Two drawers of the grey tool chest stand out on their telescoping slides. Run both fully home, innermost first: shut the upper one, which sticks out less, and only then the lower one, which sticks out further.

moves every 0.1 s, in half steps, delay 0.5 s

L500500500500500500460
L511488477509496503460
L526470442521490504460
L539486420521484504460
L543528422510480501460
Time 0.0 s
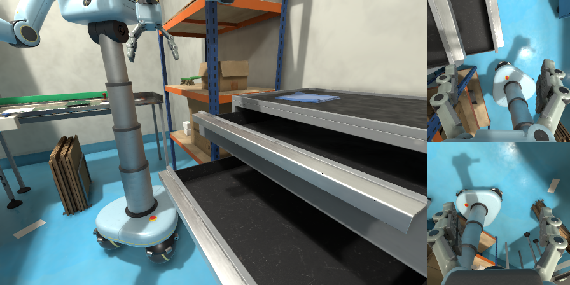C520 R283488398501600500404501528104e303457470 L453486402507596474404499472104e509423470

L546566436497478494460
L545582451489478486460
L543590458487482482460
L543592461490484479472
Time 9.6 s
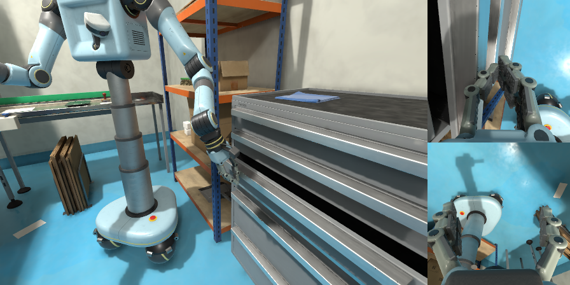C520 R283528397501600500404501528104e303497470 L513585396541591502422536449000e481495464

hold
hold
L510498504
L511498506
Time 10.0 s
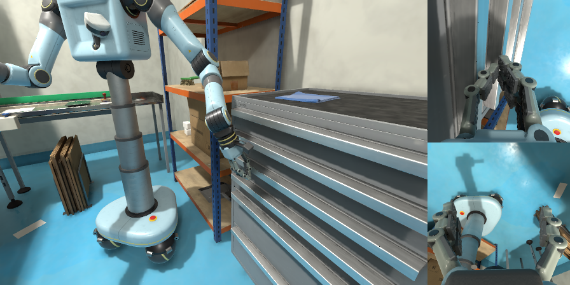C520 R283528397501600500404501528104e303497470 L522585401542591501422536449000e487491468

L507500504
L486500492
L456498477503500500540
L423490459501500501540
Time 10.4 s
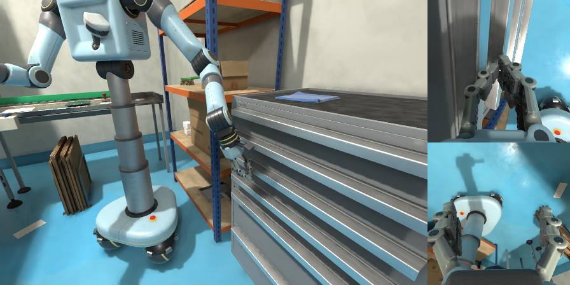C520 R282528397501600500404501528104e303497470 L522585401542591501422536449000e488490468

L407480449500500500540
R497502500 L402472446500500500540
R500500500 L406468447501500501540
R503498500 L422468457501500501540
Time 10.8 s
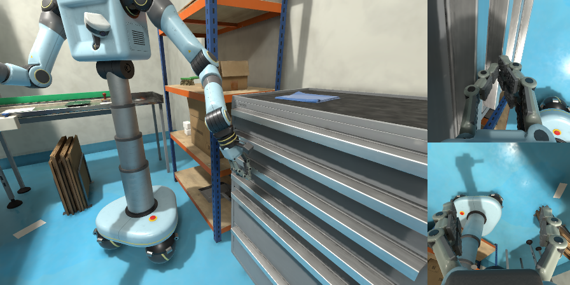C520 R283528397501600500404501528104e303497469 L521585400542591501422537449000e487491468

L440474467500500500540
L466484481500500500540
L487494493500500500529
hold
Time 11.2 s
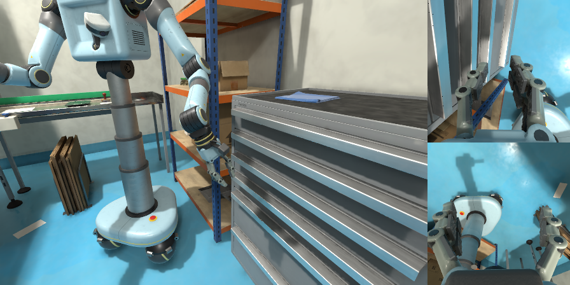C520 R282528397501600500404501528104e303497470 L501580390542591502422537449040e479496464

hold
hold
hold
hold
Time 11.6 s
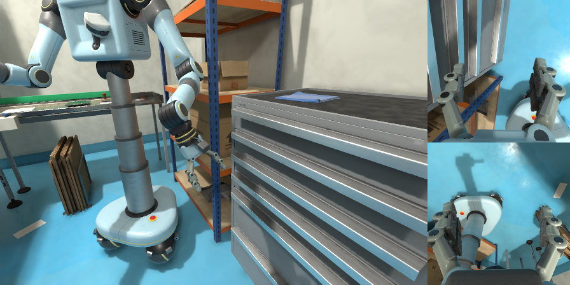C520 R283528397501600500404501528104e303497470 L490575383542591502422537450096e472499459

hold
hold
hold
hold
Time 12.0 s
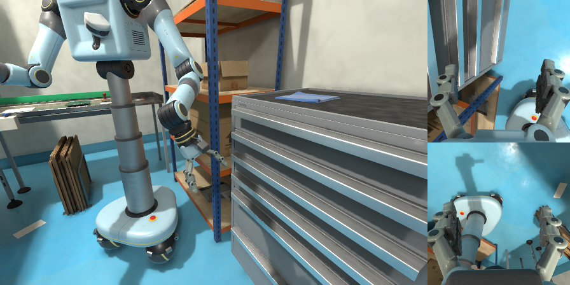C520 R283528397501600500404501528104e303497470 L490575383542591502422537450104e471499459

hold
hold
hold
hold
